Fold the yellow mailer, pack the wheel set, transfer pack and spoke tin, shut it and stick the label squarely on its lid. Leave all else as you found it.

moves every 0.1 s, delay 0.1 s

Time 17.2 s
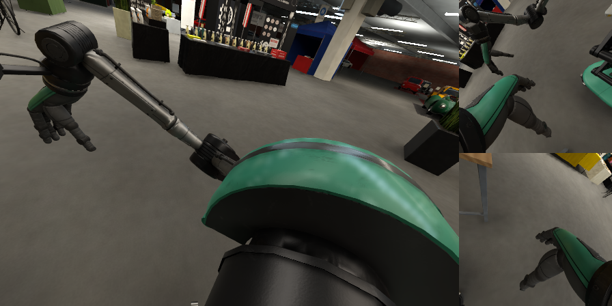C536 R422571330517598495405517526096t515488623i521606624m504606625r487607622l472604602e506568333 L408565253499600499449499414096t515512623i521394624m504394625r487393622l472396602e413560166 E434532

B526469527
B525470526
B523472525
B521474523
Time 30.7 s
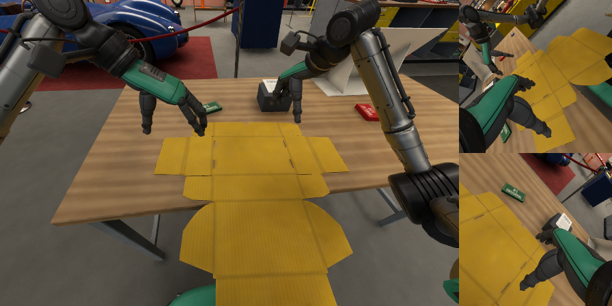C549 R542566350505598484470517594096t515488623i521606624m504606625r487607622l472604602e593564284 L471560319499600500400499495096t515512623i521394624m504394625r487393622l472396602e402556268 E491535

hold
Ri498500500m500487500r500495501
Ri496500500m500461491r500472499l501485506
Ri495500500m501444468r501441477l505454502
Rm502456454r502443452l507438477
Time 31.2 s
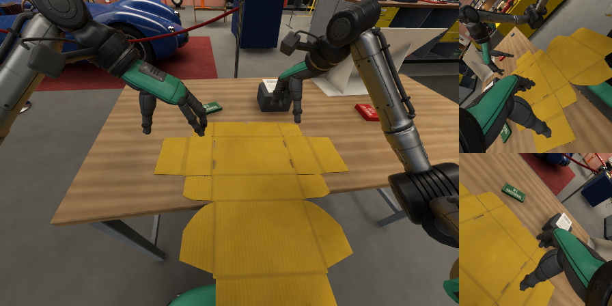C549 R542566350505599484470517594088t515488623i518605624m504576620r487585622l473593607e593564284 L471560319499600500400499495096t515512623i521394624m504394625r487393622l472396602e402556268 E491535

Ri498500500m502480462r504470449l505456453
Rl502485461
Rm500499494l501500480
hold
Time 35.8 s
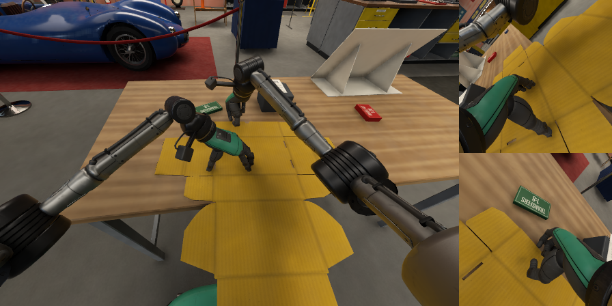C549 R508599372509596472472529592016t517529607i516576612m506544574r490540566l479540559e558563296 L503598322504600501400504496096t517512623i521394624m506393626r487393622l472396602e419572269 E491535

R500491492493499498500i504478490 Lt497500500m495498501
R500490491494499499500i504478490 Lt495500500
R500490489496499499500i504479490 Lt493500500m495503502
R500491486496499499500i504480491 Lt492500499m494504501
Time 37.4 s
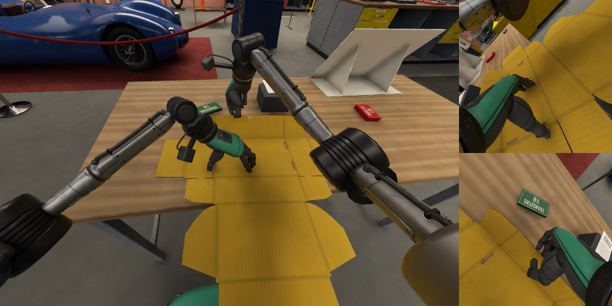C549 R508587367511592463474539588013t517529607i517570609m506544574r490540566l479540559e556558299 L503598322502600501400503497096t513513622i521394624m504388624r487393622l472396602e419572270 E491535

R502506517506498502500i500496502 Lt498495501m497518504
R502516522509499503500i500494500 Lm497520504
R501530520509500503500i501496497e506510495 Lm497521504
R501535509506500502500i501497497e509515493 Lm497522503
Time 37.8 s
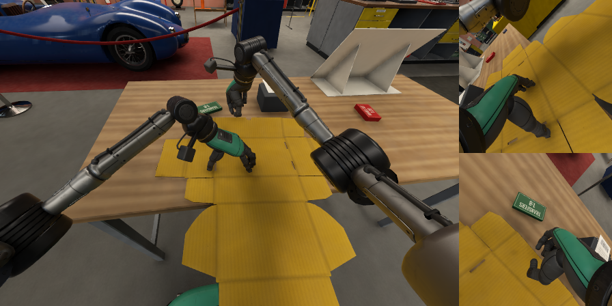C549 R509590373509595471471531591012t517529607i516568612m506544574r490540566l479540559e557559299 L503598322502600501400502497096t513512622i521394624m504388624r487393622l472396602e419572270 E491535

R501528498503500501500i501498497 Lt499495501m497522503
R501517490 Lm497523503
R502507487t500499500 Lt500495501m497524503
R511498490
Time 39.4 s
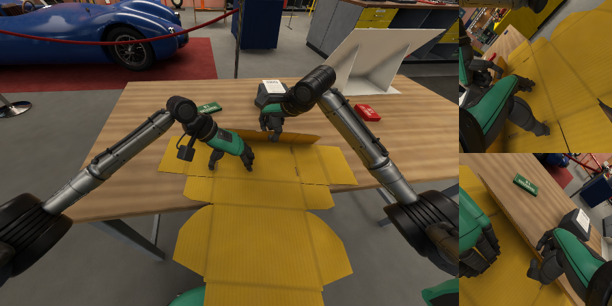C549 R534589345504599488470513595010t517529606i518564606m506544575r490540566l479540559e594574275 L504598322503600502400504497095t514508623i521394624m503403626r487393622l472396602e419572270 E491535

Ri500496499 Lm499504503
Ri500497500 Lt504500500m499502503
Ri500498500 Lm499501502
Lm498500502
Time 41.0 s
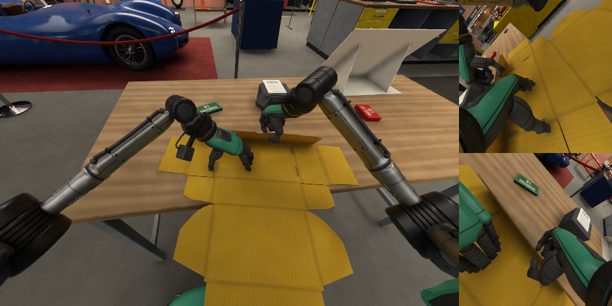C549 R534589345504599487470513595010t517529606i518565608m506544575r490540566l479540559e595574275 L503598323503600502400503496094t516506624i521394624m504399626r487393622l472396602e419572270 E491535

Lt502502500m497486499
Lt501502500m497485499
hold
hold
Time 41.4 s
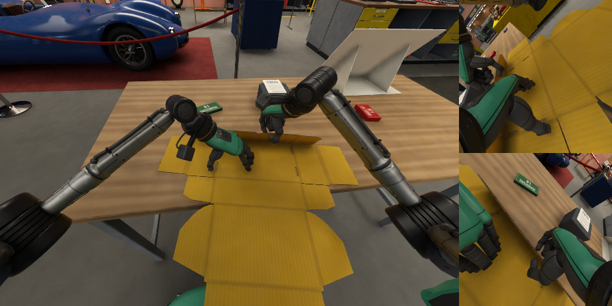C549 R534589345504599487470513595010t517529606i517565608m506544575r490540566l479540559e595574275 L503598323502600502400502496096t517507623i521394624m503392625r487393622l472396602e419572270 E491535

Ri500500499 Lt500501500
Lm500498500
hold
Lm501504502
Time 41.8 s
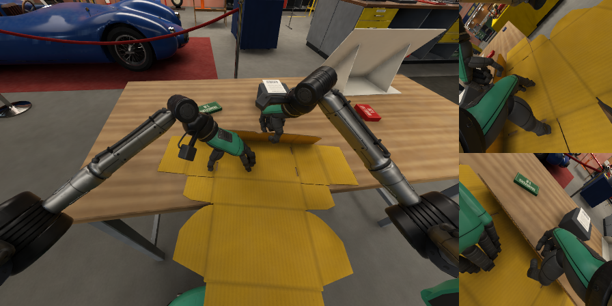C549 R534589345504599487470513595011t517529606i517566608m506544575r490540566l479540559e594574275 L503598322500600501400501496096t517508623i521394624m502383624r487393622l472396602e419572270 E491535

Lt499500500m501506502
Ri500498500 Lm501508503
Lm502510503
R500500505500502500500t499495500i499503500 Lm502512503
R498494516499507500500t499490500i498509500 Lm502514504
R495487528499509500500t498488503i497517503 Lt499499500m503516504
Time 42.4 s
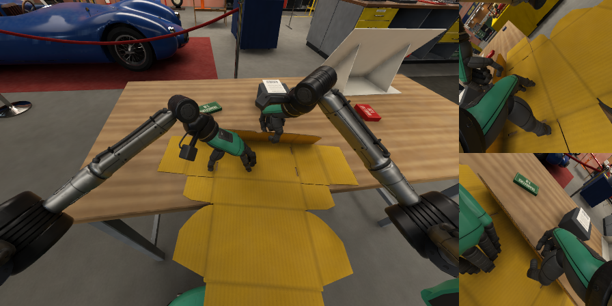C549 R534589345504599487471513595013t517528606i517567607m506544575r490540566l479540559e594574275 L503598322500600501400500496096t516509623i521395624m502383623r487393622l472396602e419572270 E491535

R491484538t498484510i498517511m500499499 Lm503518503
R493483538501498502500t499485515i499515516 Lt498499500m503520503
R505482527506492504500t500481513i500514512 Li500498499m503521503
R517480515510489507500t502483507i501513505 Lt498498500m503522504
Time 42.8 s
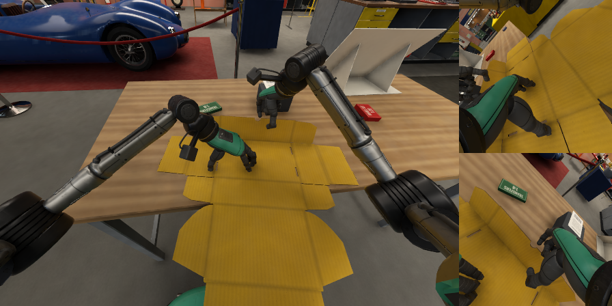C549 R532582359502599486477514596042t515509617i514589620m506543574r490540566l479540559e585570285 L504598322501600501400501496096t517510623i521395625m503386623r487393622l472396602e420572270 E491535

R522481508512489508500t501485501i501511500e525498485 Lm502522504
R523483506512489508500t499491499i500507499 Lt497498500m502521504
R522485506511488508500 Li500496499m502521504
R522487507511488508500 Lm502520504
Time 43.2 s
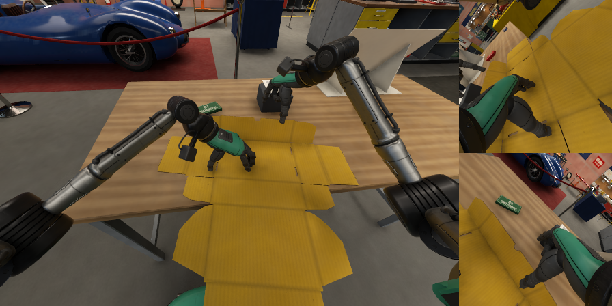C549 R540574364493600502461495592069t516490623i515604624m506543574r490540566l479540559e594569281 L503598323502600502400502495096t516510622i521396625m504391624r487393622l472396602e419572270 E491535

R523489507511488508500
R523492507511488508500 Li500501500
R523495507511489508500 Lt496498500
R523498507511489508500
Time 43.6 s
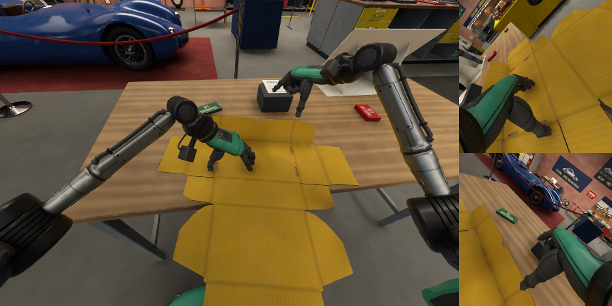C549 R550568367478596518445473579071t515488623i515605624m506543574r490540566l479540559e601570272 L503598323503600502400503495096t517510622i521394624m504394625r487393622l472396602e419572269 E491535

R523500507511488508500
R523502507511488508500
R523504508511489508500
R522506508511489507500 Lt495497500
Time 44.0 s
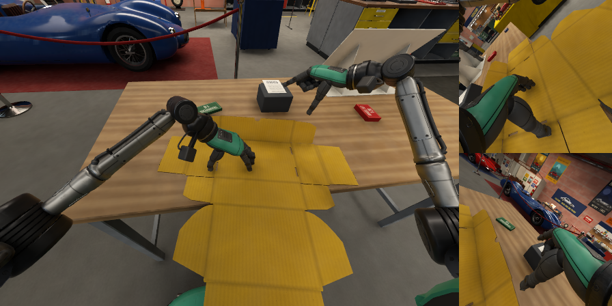C549 R558567369464589527438455564071t515488623i515605624m506543574r490540566l479540559e602573269 L503598323503600502400503495096t516510622i521395624m504394625r487393622l472396602e419572269 E491535

R522506508511488507500
R519505507509489506500
R510503505505494504500 Lm502517504
R503502503
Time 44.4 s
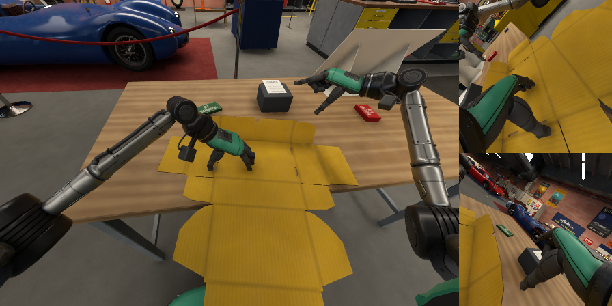C549 R568568372449579534434439544071t515488623i515605624m506543574r490540566l479540559e598574272 L503598323503600502400503495096t516510622i521395624m504394625r487393622l472396602e419572269 E491535

Lt496498501
Lt497498501m502516503
hold
Lt498498500
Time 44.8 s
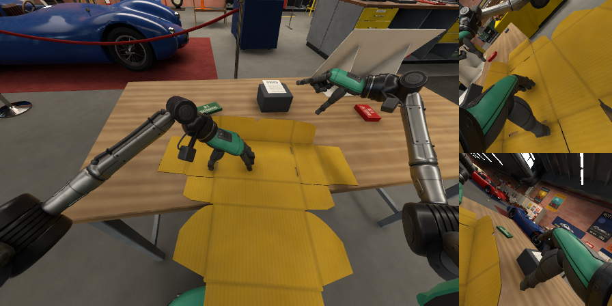C549 R568568372448579534434438543071t515488623i515605624m506543574r490540566l479540559e598574272 L504598323503600502400503495096t514509623i521395624m504395626r487393622l472396602e419572269 E491535

R499502502 L496517499
R499503503 Lm501515502
Lt499499500
hold
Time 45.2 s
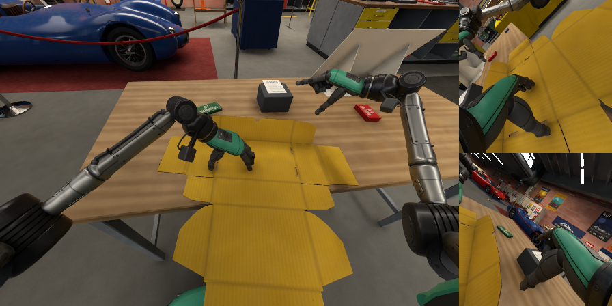C549 R568569372448579534434438543071t515488623i515605624m506543574r490540566l479540559e598574272 L504598323503600502400503495096t514509623i521395624m504395626r487393622l472396602e419572269 E491535

Lm501514502
hold
hold
Lt500498501
Lm501513503
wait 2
R497522501 Lt501499500m502512503
R493542500
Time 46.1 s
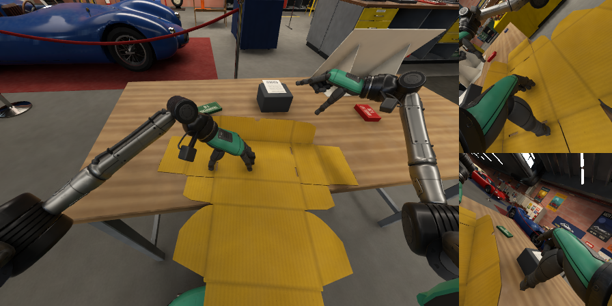C549 R568569372448579534434438543071t515488623i515605624m506543574r490540566l479540559e598574272 L504598323503600502400503496096t514509623i521395624m504395625r487393622l472396602e419572270 E491535

R487544497
R484533493 Lm501512503
R490516481 Lt501499500
R498501469
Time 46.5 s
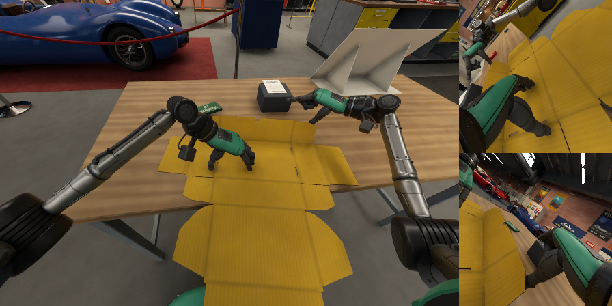C549 R563586369448579534434438543071t514488623i515605624m506543574r490540566l479540559e595583264 L504598323503600502400503496096t515509623i521395624m505394625r487393622l472396602e419572269 E491535

R496493463
R489490463t501499500
R477488470 Lm501512503
R466489480t502500500 Lt502499501m501511503
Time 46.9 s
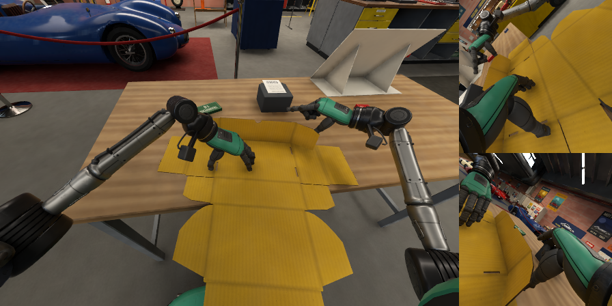C549 R560583355449579534434438543071t514488623i515605624m506543574r490540566l479540559e598586253 L503598323503600502400503496096t515509623i521395624m504394625r487393622l472396602e419572269 E491535

R459492496
R458496509
R462502519
R470507523t502503501
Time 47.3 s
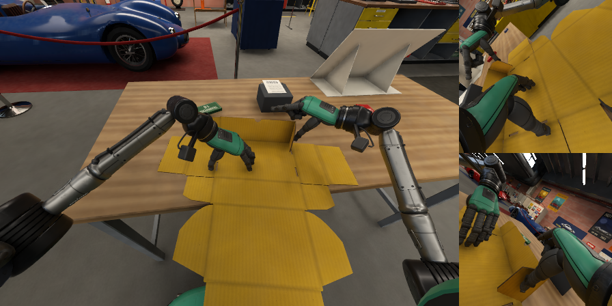C549 R544579351449579534434439543073t514486622i515605624m506543574r490540566l479540559e596588252 L503598323503600502400503496096t515509623i521395624m504394625r487393622l472396602e419572270 E491535

R483506517t502503501
R494503507 Lm500511503
Lt502500500m500510503
Rt500502501 Lt502499500
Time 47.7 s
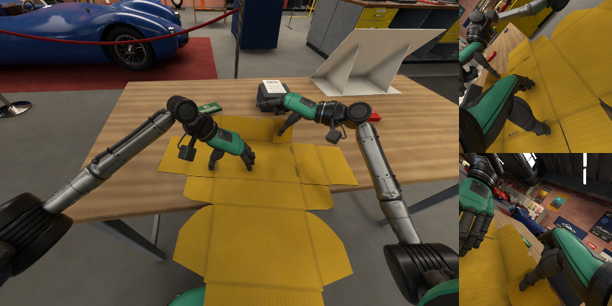C549 R536580357448579534434439543072t516487623i515605624m506543574r490540566l479540559e592588258 L504598323503600502400503496096t515508623i521395624m504394625r487393622l472396602e419572269 E491535

hold
R500502502 Lt503499500
Lt503500500
Rt499501500
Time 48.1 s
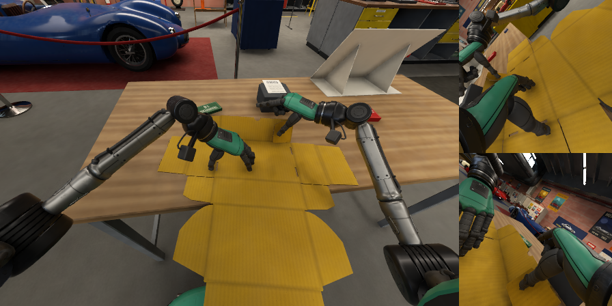C549 R536580357448579534434438543071t516488623i515605624m506543574r490540566l479540559e592588258 L503598323503600502400503496096t515508623i521395624m504394625r487393622l472396602e419572270 E491535

hold
Lt504500500
Lm501510502
hold
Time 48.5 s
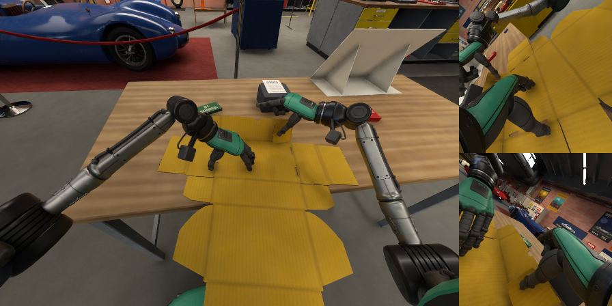C549 R536581357448579534434438543071t516488623i515605624m506543574r490540566l479540559e592588258 L503598323503600502400503496096t515509623i521395624m504394625r487393622l472396602e419572270 E491535

Rt499500500
hold
hold
Lm500509503
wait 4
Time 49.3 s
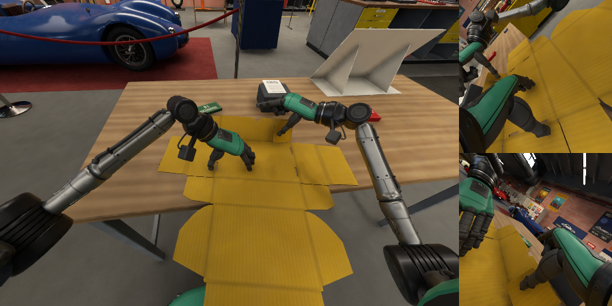C549 R536581357448579534434438543071t515488623i515605624m506543574r490540566l479540559e592588258 L503598323502600502400502496096t515509622i521395624m504394625r487393622l472396602e419572270 E491535

Lt504500500
hold
hold
Lt505500500m501509503
hold
hold
Lt505500501
Rt500500499
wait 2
R503500500t499503501 Lt503499500
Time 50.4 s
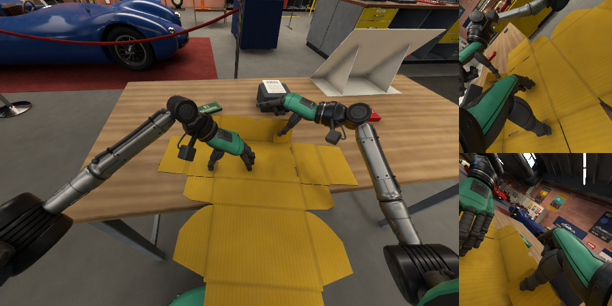C549 R536581357448579534434438543071t516488622i515605624m506543574r490540566l479540559e592588258 L503598323502600502400502496096t517509623i521395624m504394625r487393622l472396602e419572270 E491535

R519494493t499514503i500494502
R535487485t500517501i500489502 Lt502499500
R541481480t500516494i500488501 Lm500509503
R540480479499498498500t500512488i500490496
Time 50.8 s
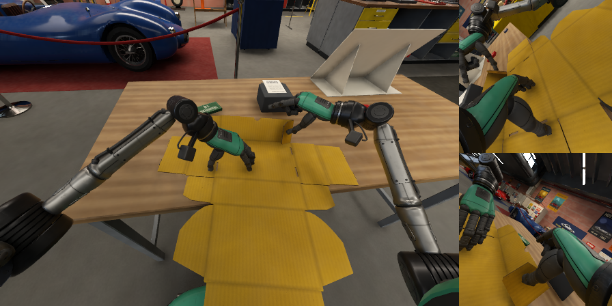C549 R548575351449579534434438543048t515505623i515594626m506543574r490540566l479540559e598587252 L503598323503600502400503496096t517509623i521395624m504393625r487393622l472396602e419572270 E491535

R531485479498493494500t500506491i500491491 Lt501499500
R521492479497489491500t500503494i500493491 L497514499
R514498480496487489500t500502495i500496492 L497499499
R510502481495486489500i500497494 L497481499
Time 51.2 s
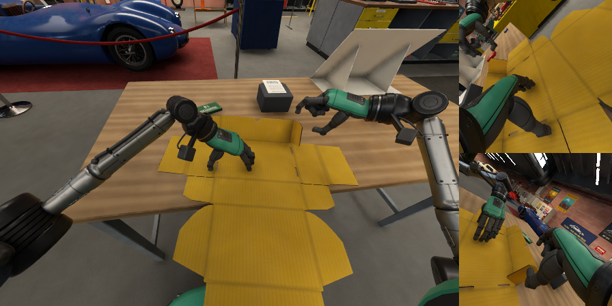C549 R558571342453584527424446537036t516512613i515583617m506543574r490540566l479540559e604582250 L503598322502600501400502496096t517509623i521395624m503393625r487393622l472396602e419572269 E491535

R508502481495486489500t500506497i501495501r500500499l500500499 L499465500t499502500
R508501480496486488500t500500499i500499497r499500500l500499500 L501456500t498503500m500496498
R508502479496486488500t500503500i500496499r500500499 L501456499t498503500m500493497e502478514
R508503480496486489500t500507500i501492497m500500497r500500497l501500498 L500461500m500493498
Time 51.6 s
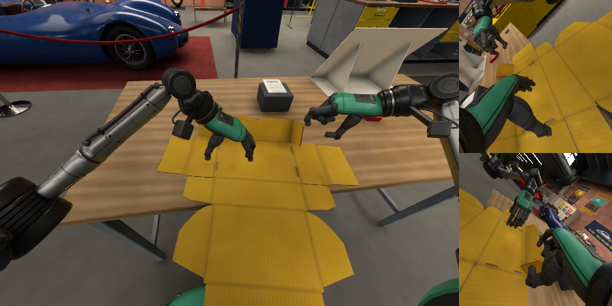C549 R562572333465593512410463523031t516515609i515579613m506543574r490540566l478539559e610575252 L503583322499600500400499496096t516511623i521395624m504399627r487393622l472396602e420566273 E491535

R508503481496486489500t500498500i500501498m500501501r500500501l501500500 L499477500
R507503482496488489500r500500501 L500492500
R504502488497492493500m500500502
R502500496499497498500
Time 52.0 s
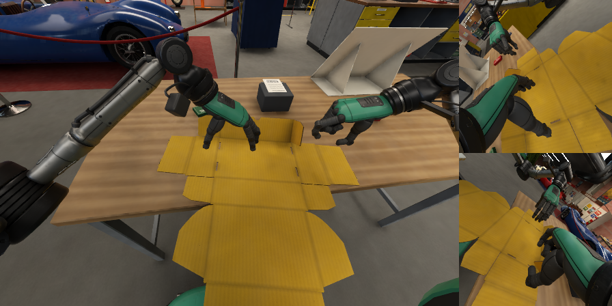C549 R566573324479598502403479507032t516514609i515579610m506544574r490540566l479539559e614569253 L503574322498600500400498496096t516512623i521395624m504394626r487393622l472396602e421561276 E491535

hold
R500501500
hold
B499497494
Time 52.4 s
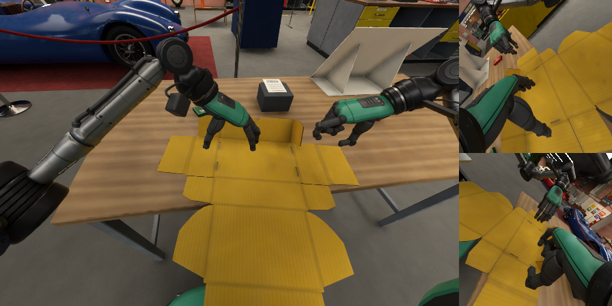C549 R566573324479598501402479506033t516513609i515580610m506543575r490540566l479539559e614568253 L503574322498600500400498496096t516512623i521395624m504394626r487393622l472396602e421561276 E491535

B495491479
B490483461
B486478449
R504500498 B485476445
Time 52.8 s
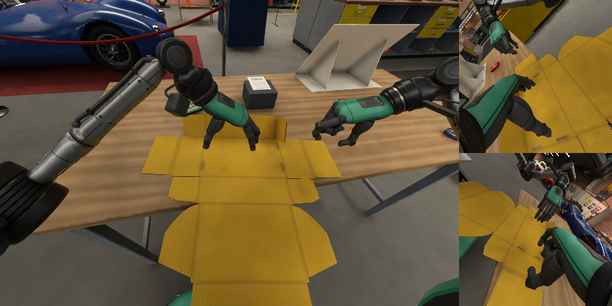C549 R566573324480598501402480506033t516513609i515580610m506543575r490540566l479539559e612568256 L503574322499600500400499496096t516512623i521395624m504394626r487393622l472396602e419561275 E491535

B487479451
B492485466
B497494485
hold
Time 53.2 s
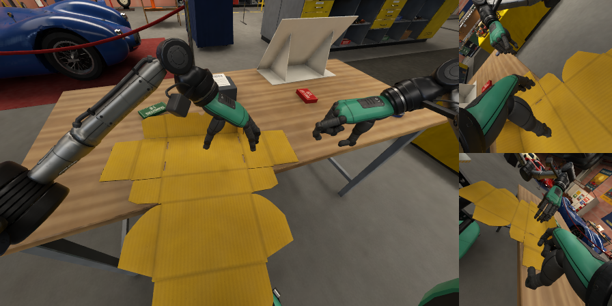C549 R566573324479598501403478506033t516513609i515580610m506543574r490540566l479539559e612568254 L502574322498600500400498496096t516512623i521395624m504394626r487393622l472396602e419561277 E491535

hold
hold
hold
hold
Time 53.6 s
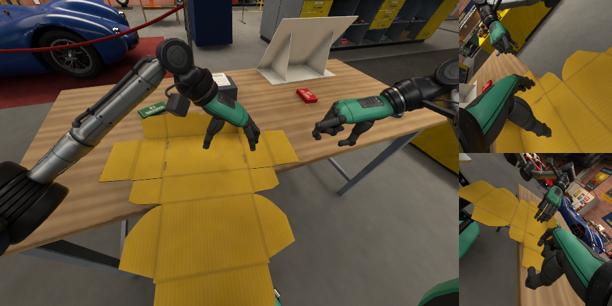C549 R566573324479598501402479506033t516513609i515580610m506543574r490540566l479539559e614568253 L503574322498600500400498496096t516512623i521395624m504394626r487393622l472396602e421561276 E491535

hold
hold
hold
hold
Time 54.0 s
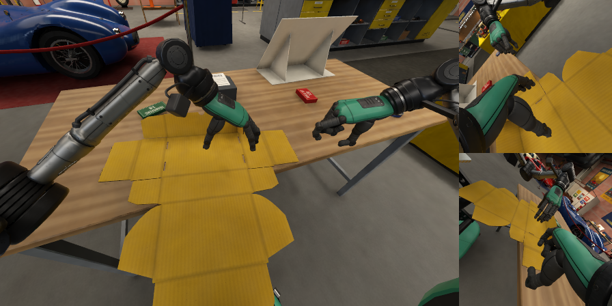C549 R566573324479598501402479506033t516513609i515580610m506543574r490540566l479539559e614568253 L503574322498600500400498496096t516512623i521395624m504394626r487393622l472396602e421561276 E491535

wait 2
R484508496500497498500 L479499499500498500500
R468516492500494497500 L459498498500497500500
R460518491501493497500 L450498498500496500500
R461518491501493497500 L451498498500496500500
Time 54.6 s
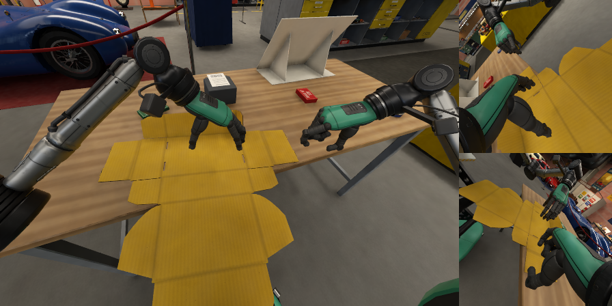C549 R557578322482598500402482500033t516513609i515580610m506543574r490540566l479539559e613569254 L491574321498600500400498493096t516512623i521395624m504394626r487393622l472396602e414561273 E491535

R463519491500493497500 L452499499500496500500
R463520490500493497500 L454502498499496500500
R462519490501494497500 L462515498499497500500
R464517491501494497500 L472530499500498501500
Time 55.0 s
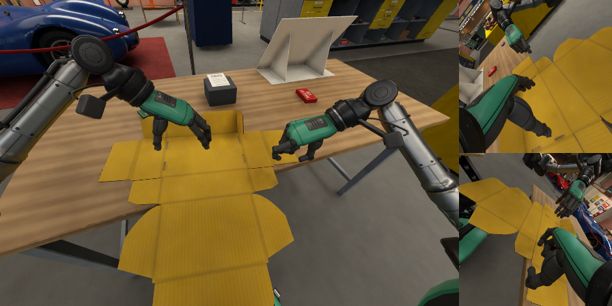C549 R541587318487599499401487490033t516513609i515580610m506543574r490540566l479539559e608573258 L471574320499600500401499487096t516512623i521395624m504394626r487393622l472396602e401562264 E491535

R478511495500496498500 L485540499500499501500
L496542500
L501528500
hold
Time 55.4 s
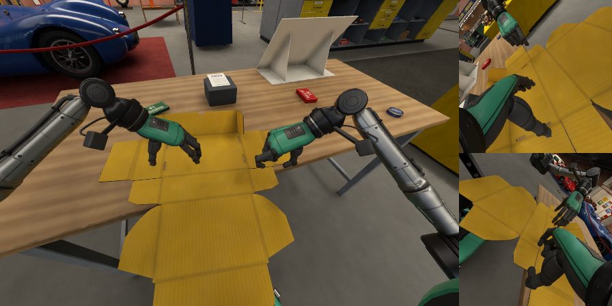C549 R534590316490599498402490485033t516513609i515580610m506543574r490540566l479539559e604576261 L466591320498600500401498486096t516512623i521395624m504394626r487393622l472396602e397567255 E491535

R500499499
hold
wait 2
R501499499
R501498498
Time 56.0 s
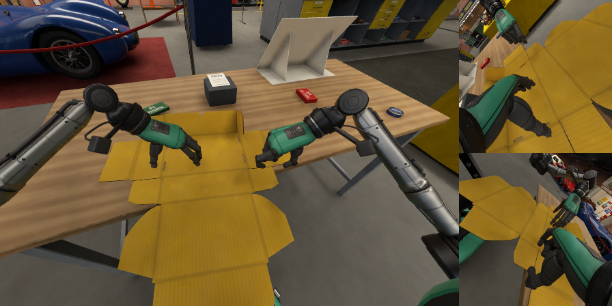C549 R534590316490599498402490485033t516513609i515580610m506543574r490540566l479539559e604576260 L466592320498600500401498485096t516512623i521395624m504394626r487393622l472396602e397568255 E491535

hold
hold
R500500500
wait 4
R500517500499500507500 L500508500
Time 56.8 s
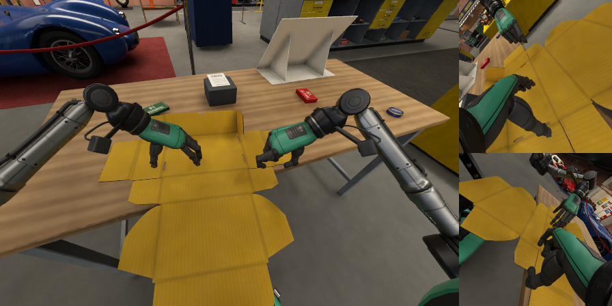C549 R534590316490599498402490485033t516513609i515580610m506543574r490540566l479539559e605576260 L466592320498600500401498486096t516512623i521395624m504394626r487393622l472396602e397568255 E491535

R500534500498500512500 L500516500
R498534499498500511500 L501520499
R494523499499500508500 L500519499
R489509498500500505500 L499513499
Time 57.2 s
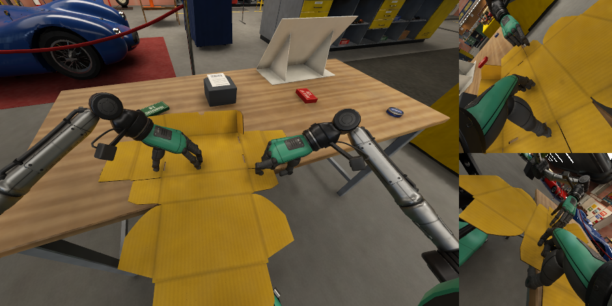C549 R533600315477597496404477486033t516513609i515580610m506543574r490540566l479539559e604581254 L466597320498600500401498485096t516512623i521395624m504394625r487393622l472396602e397570254 E491535

R487498499500500504500 L499512499
R490487500499500506500
R493478500498500508500 Lm499499502
R488471499499500505500 Lt499500500
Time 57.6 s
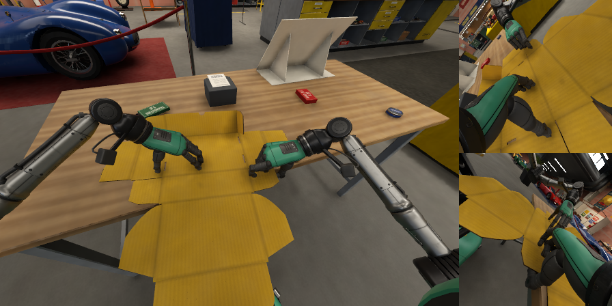C549 R528600315469595496406469486034t516513609i515580610m506543574r490540566l479539559e602583253 L466598321502600502401502485096t516512623i521395624m505394624r487393622l472396602e397571253 E491535

R479467498500500500500
R467471496501500496500t499501500
R458479494501500493500 Lm499498502
R455492494501500492500 Lm499498503
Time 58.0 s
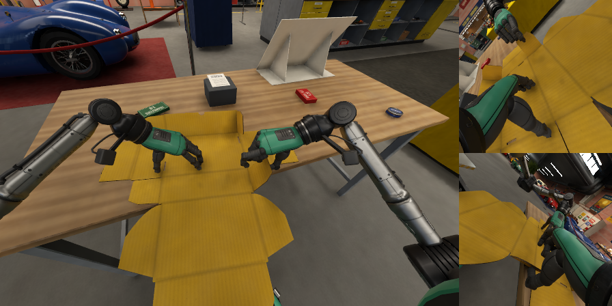C549 R519588314467594495407467486034t515513609i515580610m506543574r490540566l479539559e599582260 L466598321502600502401502485096t515512623i521395624m504394624r487393622l472396602e397571253 E491535

R456505495501500493500t500501500
R460516495501500495500 L500511500
R468521496501500497500
R482515498
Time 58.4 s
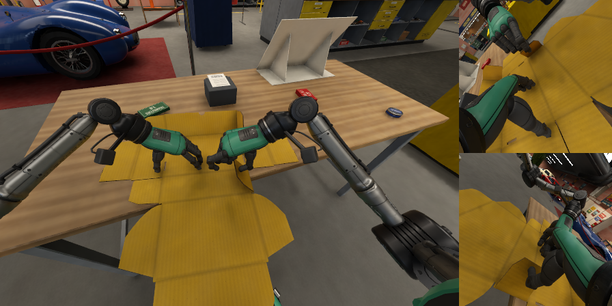C549 R501589311478597497404478485033t515513609i515580610m506543574r490540566l479539559e589583269 L466597321502600502401502485096t515512623i521395624m504394626r487393622l472396602e397571253 E491535

R495506501500500500500
Lm499498501
hold
Lm499497501
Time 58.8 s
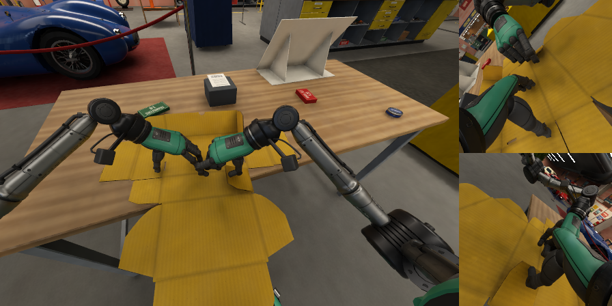C549 R496593310479598497403479485033t515514609i515580610m506543574r490540566l479539559e586585270 L466597321502600502401503485096t515512623i521395624m504394626r487393622l472396602e397571253 E491535

R500500501t501500500
Lm498497501
hold
Rt500499500
hold
hold
Lm498497500
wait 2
Lm498497501
hold
